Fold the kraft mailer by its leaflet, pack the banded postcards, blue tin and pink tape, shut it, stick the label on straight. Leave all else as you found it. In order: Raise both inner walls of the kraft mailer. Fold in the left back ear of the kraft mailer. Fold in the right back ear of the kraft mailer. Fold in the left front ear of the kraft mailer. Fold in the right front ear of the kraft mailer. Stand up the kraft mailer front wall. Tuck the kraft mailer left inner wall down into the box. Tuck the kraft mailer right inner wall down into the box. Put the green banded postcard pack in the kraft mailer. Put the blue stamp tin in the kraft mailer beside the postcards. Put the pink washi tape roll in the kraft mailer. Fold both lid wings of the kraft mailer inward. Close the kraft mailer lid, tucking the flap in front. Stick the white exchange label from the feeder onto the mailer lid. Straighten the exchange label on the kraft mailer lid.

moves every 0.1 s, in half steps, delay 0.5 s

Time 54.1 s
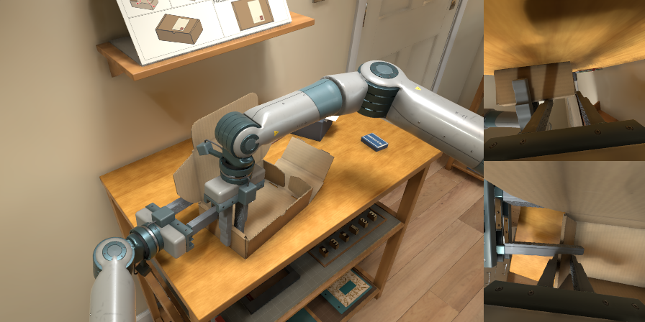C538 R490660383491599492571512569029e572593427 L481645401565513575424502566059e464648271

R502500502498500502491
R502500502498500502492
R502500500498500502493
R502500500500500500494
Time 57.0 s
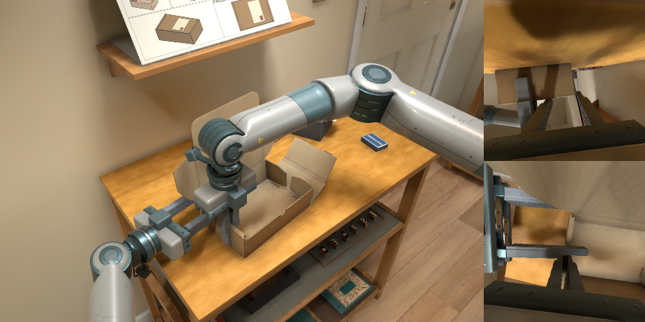C538 R489661382500600500573500569009e565591420 L480646401566508575425504566060e464650272

hold
hold
R506492497500500502497
L504502498
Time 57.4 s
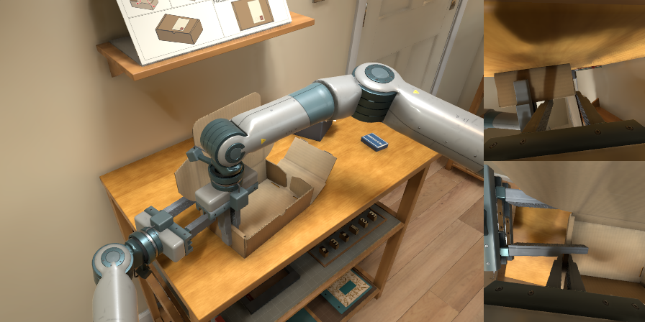C538 R489661382499600500572500569020e565591420 L480646401565508575424501565058e466652272

Le500494502
R502498500500500500512 L504502500499500506500
L502498496492500515500
R504494500 L497492494483502526490
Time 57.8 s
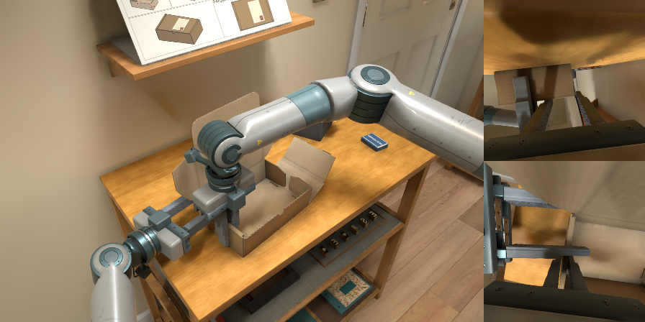C538 R488662383499600500572500569017e565591420 L480646402565507575424503565059e466653272

R504462500 L487484495477510531500
R504426500 L477476493475516531500
R504400500 L459474473473514527500
R511398505 L440474449475508525500
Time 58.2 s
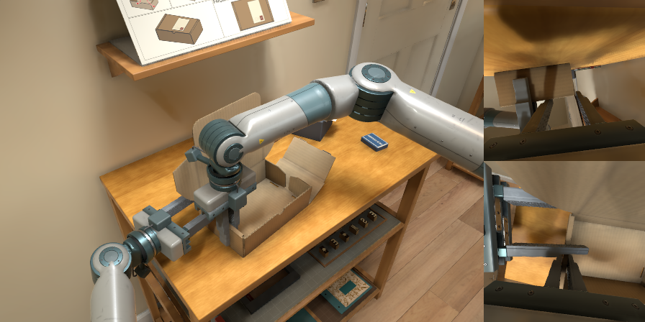C538 R488661383499600500572501569015e566590420 L480646402565508575424501565058e465652272

R542418531503500508500 L425478428476502523500
R576444564506500513500 L426482420483502524500e487436471
R605466590508500519500 L459488428491514539500
R616472597509500521500e641482604 L499492440499530557500
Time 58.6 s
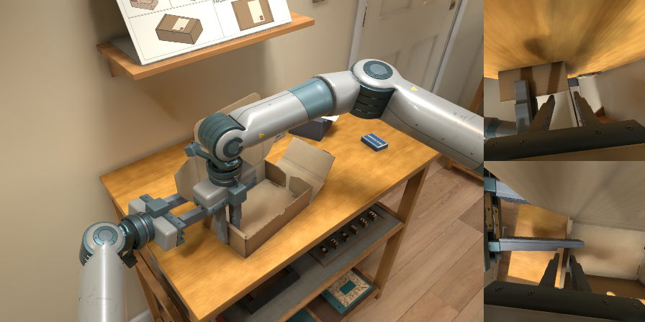C538 R488656383499600500572501569026e566587420 L477644401566527570428497569048e462640275

R618474597509500521500e648488595 L526494449504542570500
R616476595507500521474e655498587 L531496452505546576491
R612482596501502524500e665516581 L536500464503550574500
R610484598497502525500 L542506479500556570500
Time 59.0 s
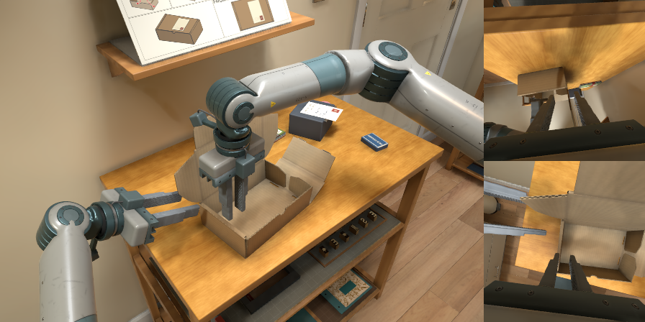C538 R494641387495600502572502569026e573579424 L465640390563545563431497572048e459627273

R608488600493504527500 L548510496494560567500
R608490600491504527500 L551514508490564566500
R606494600489504527500e691562536 L552512514487564564500
R606496598489502527500 L550512514487564564500
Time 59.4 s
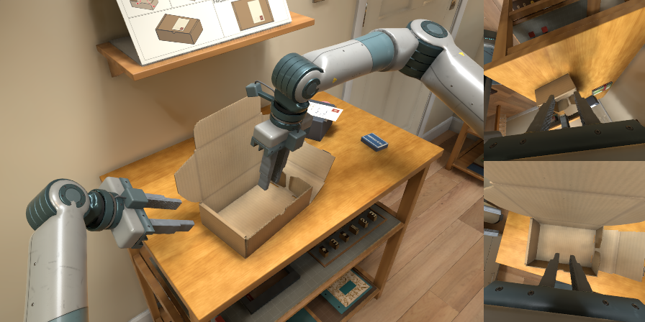C538 R514637404481598507572509569024e600576442 L466639380553567551453473584047e458618269

R599512593485502528500 L548510515489564564500
R592532584481502530500 L546510517489564564500
R574560568474502533500 L545510519487564564500
R554584550468502536500 L543514519489560562500e529456575
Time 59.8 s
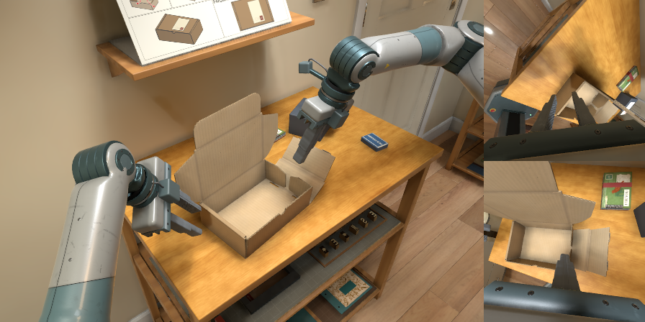C538 R532634422465594505570523567000e632583454 L474641378536587534499464593039e458610275

R522602520460500541500 L528540513491542543500
R498606496459500543500e575568473 L513568505496522521489
R488574487471502532500 L498578498
R491536493486502518500 L496564496
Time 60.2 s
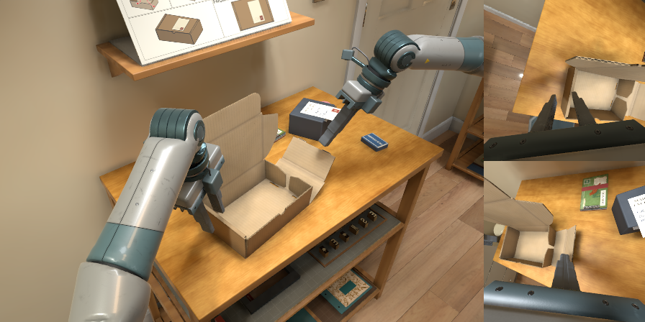C538 R550636439449586497565541564000e665596456 L482643381509598518546480586039e461601289

L500536496
L502514498500500500472
hold
L502500498500500500500
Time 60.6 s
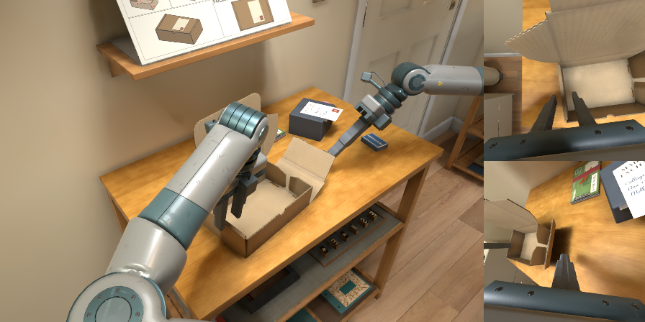C538 R556653444431569479552568551000e687611451 L488650384484598513571502570035e465598298

hold
hold
hold
hold
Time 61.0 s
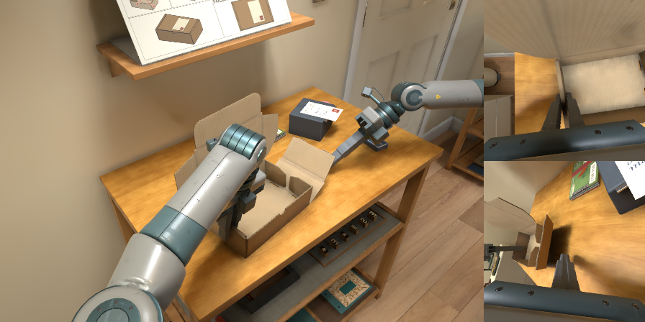C538 R555657444425562476547575547000e690614450 L488658384485598513572502569009e464603298

hold
R498498496
R495498495
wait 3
R477496478500500498500
R455492457502502496500
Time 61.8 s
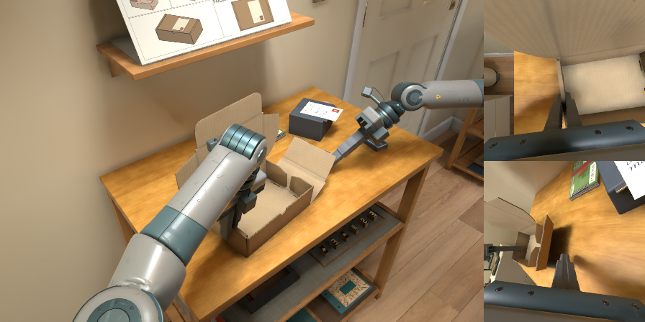C538 R555657444426562476547575547000e690614450 L488658384485598514572501570009e464603298

R436480439505500491500
R434468433513500486500
R434460435520500480500e389456533
R436456437527500473500e367436530
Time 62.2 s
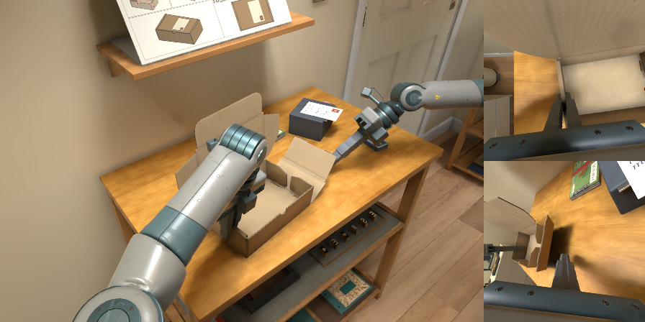C538 R554658443426562476547575547000e689614450 L488658384485598514572501570009e464603298

R443456444534500466500e348420522
R454460453542500459520e336406509
R466466466547500454500e328394492
R470472471549500450540
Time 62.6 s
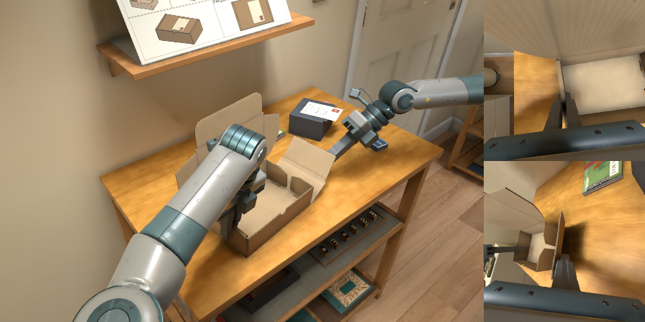C538 R544654434429568478552570549000e679612454 L488658384485598514572501570009e464603298

R466488464549500450540
R456502453545500452536
R468510466532500466500
hold
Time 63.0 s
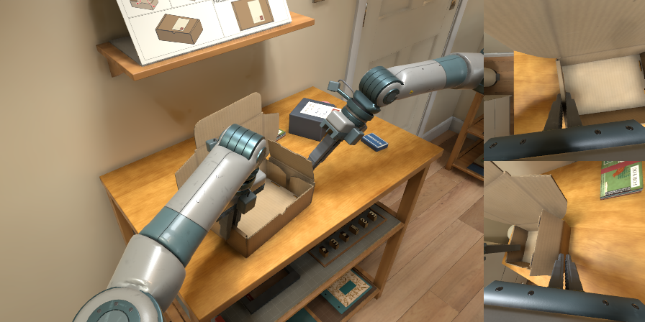C538 R535648425446584494564545562018e654599458 L488658384486598514572501570009e464603298

hold
R504506500 L502500502500500502519
R504528500504498496500
R502552498509500491486 L502494498
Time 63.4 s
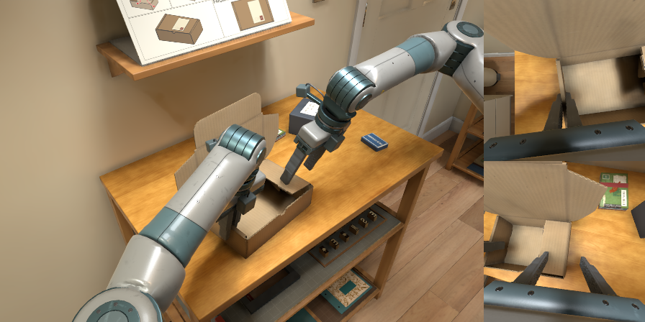C538 R529646419472594521572506569080e622581452 L487658384485598514572501570009e464603298

R504562500513500488500 L505470495
R504554502513500488478 L509442491
R508542503511498489500 L513424488
R511534507509500489486e477508495 L518422496502500496500
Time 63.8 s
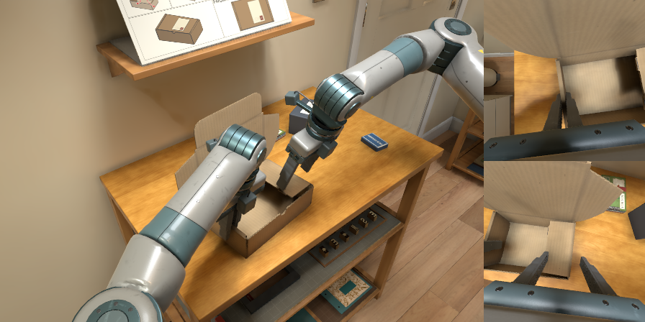C538 R527647418477594525572500569080e613578449 L488658384485598514572501569025e464603298

R511524509505500493500e490504497 L528440537512500482500
R509518507502500498490e500506502 L540464584524500467500
R507510505500500500490 L548480617533502456500
R507508505502500498490 L551484629537502451472
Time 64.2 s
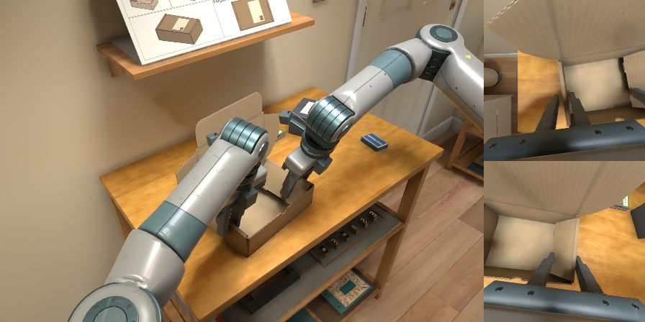C538 R528656418483594531572491569051e608581448 L488653383484598514572502570028e464601298

R507508505502500498490 L557486626533502456500e513552543
R506508503502500498490 L564490619528500465500e520546554
R509508507493500507490 L575500610520500478500e533532573
R511506509486500514490 L584510601e542522582
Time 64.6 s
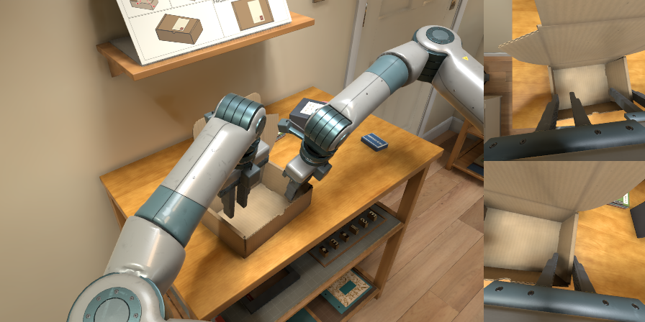C538 R529660419485593533571487569032e606582447 L494643391496597522571487569028e465597300

R511504509486500514490 L587528589e546516581
R509504507493500507490 L581534577
R504502504500500500492 L554528548502500500500
R502502500502500498493 L525514521
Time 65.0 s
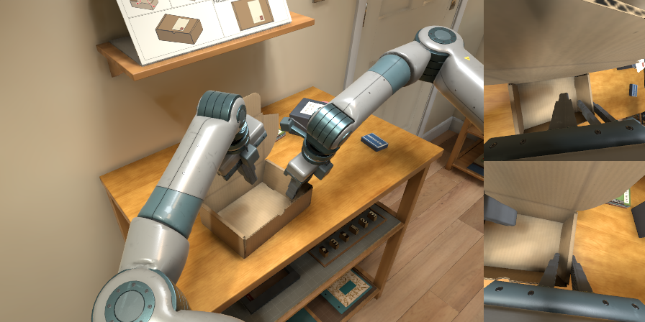C538 R529660419483593531572490569025e607582448 L503641413520590539565458563000e467606307

R500502500504500498494
R500502498502500498495
R500502498502500498495
R500502498502500500495
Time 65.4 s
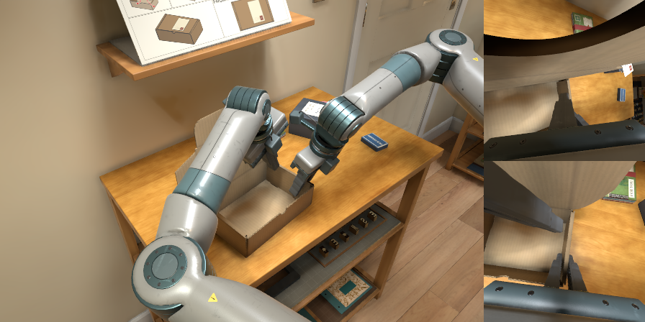C538 R531660421476594523572501570013e616585452 L518646429523588541564454562000e475609322

hold
R500502498500500500500
hold
hold
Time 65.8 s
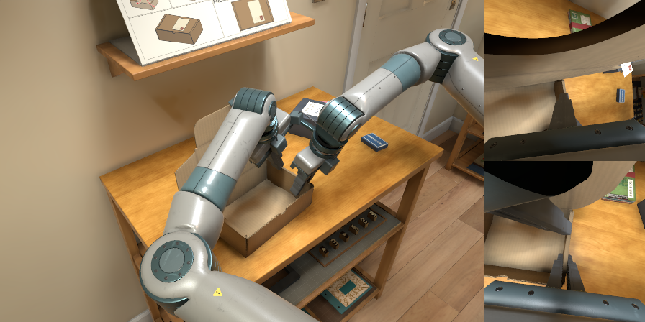C538 R531660421476594524572500570009e616585452 L520647430523588542563454562000e477610325

L498500496
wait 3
R500502498500500500508 L500510498
L500526498
L500550496
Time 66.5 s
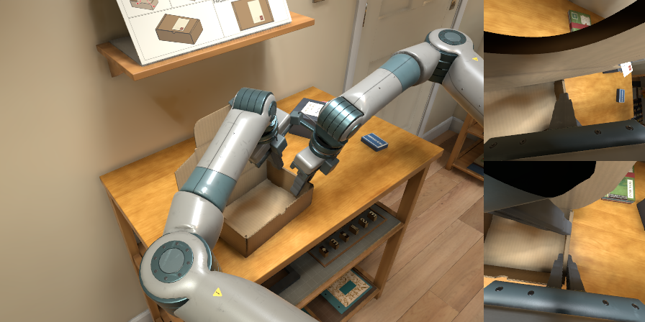C538 R531660421477594525572500569009e616585452 L519647430523588542563454562000e477610324

R500500498500500500508 L500566496
L500568496
hold
hold
